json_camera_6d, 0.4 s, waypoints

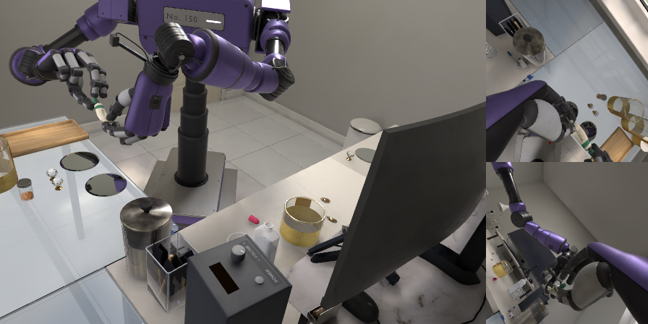R -478 -206 1152, 53 79 -31, 64 -62 -46, 28, tips 27 55 218, 42 109 219, 11 109 219, -17 71 116, -37 68 104. L -397 -124 1097, -73 7 68, -8 -100 2, 0, tips 26 -69 217, 42 -94 219, 11 -94 219, -18 -75 98, -39 -73 89. Camera 806, 11 -84 -53
{"right": {"position": [-0.478, -0.206, 1.152], "rotation": [0.548, -0.045, 0.835, 0.644, -0.615, -0.455], "gripper": 0.028, "thumb": [0.027, 0.055, 0.218], "index": [0.042, 0.109, 0.219], "middle": [0.011, 0.109, 0.219], "ring": [-0.017, 0.071, 0.116], "little": [-0.037, 0.068, 0.104]}, "left": {"position": [-0.397, -0.124, 1.097], "rotation": [-0.683, 0.041, -0.729, -0.082, -0.996, 0.021], "gripper": 0.000, "thumb": [0.026, -0.069, 0.217], "index": [0.042, -0.094, 0.219], "middle": [0.011, -0.094, 0.219], "ring": [-0.018, -0.075, 0.098], "little": [-0.039, -0.073, 0.089]}}

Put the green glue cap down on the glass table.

{"right": {"position": [-0.478, -0.205, 1.152], "rotation": [0.546, -0.044, 0.837, 0.645, -0.615, -0.453], "gripper": 0.017, "thumb": [0.027, 0.061, 0.218], "index": [0.042, 0.103, 0.219], "middle": [0.011, 0.103, 0.219], "ring": [-0.017, 0.071, 0.115], "little": [-0.037, 0.068, 0.104]}, "left": {"position": [-0.397, -0.124, 1.097], "rotation": [-0.683, 0.041, -0.729, -0.082, -0.996, 0.020], "gripper": 0.000, "thumb": [0.027, -0.082, 0.213], "index": [0.041, -0.090, 0.218], "middle": [0.011, -0.090, 0.217], "ring": [-0.018, -0.075, 0.098], "little": [-0.038, -0.073, 0.089]}}
